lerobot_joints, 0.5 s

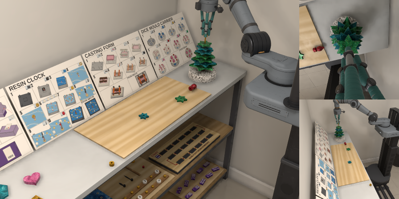R joints 9 24 51 46 -31 101 -93, 619 -280 269, 0 1 -100, 49 -87 -1, 20. Torso joints 903. Base. Camera -416 1493 1075, 54 -66 -52, -78 -63 1
{"j1.pos": 8.9, "j2.pos": 23.6, "j3.pos": 50.5, "j4.pos": 46.0, "j5.pos": -31.0, "j6.pos": 101.0, "j7.pos": -93.2, "grip.pos": 16, "t1.pos": 902.9, "forward.pos": 0.0, "left.pos": 0.0, "turn_left.pos": 0.0}

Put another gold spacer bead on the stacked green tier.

{"j1.pos": 3.2, "j2.pos": 30.7, "j3.pos": 53.0, "j4.pos": 49.4, "j5.pos": -27.6, "j6.pos": 92.9, "j7.pos": -91.2, "grip.pos": 12, "t1.pos": 901.7, "forward.pos": 0.0, "left.pos": 0.2, "turn_left.pos": 0.0}
